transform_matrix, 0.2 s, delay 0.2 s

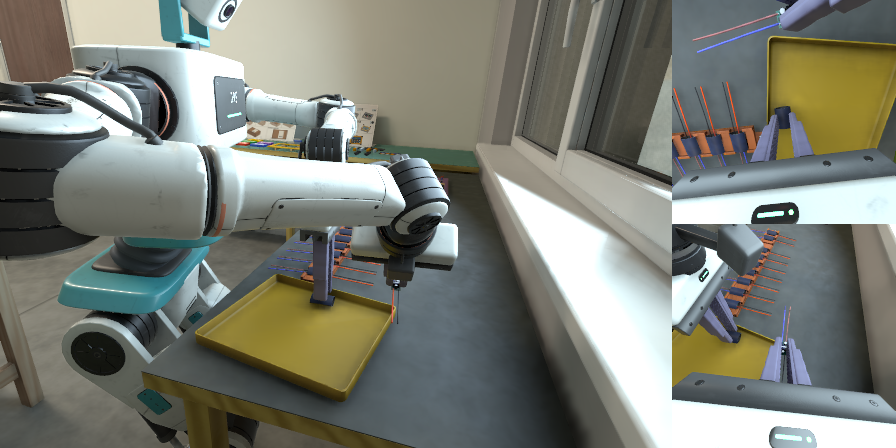R 456 -211 96, 12 69 -72, 99 -17 0, 10. L 334 -150 34, 0 0 -100, -24 -97 0, 20. Base. Camera 349 -743 378, 1 94 -34, 100 1 3
right matrix: 0.124 0.985 0.116 0.456 0.707 -0.170 0.686 -0.211 0.696 -0.003 -0.718 0.096; gripper: 0.010
left matrix: 0.971 -0.239 -0.004 0.334 -0.239 -0.971 -0.003 -0.150 -0.003 0.003 -1.000 0.034; gripper: 0.020
base: 0.000 0.000 0.000

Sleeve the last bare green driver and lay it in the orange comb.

right gripper: 0.007
left matrix: 0.971 -0.239 -0.003 0.334 -0.239 -0.971 -0.002 -0.150 -0.002 0.003 -1.000 0.029
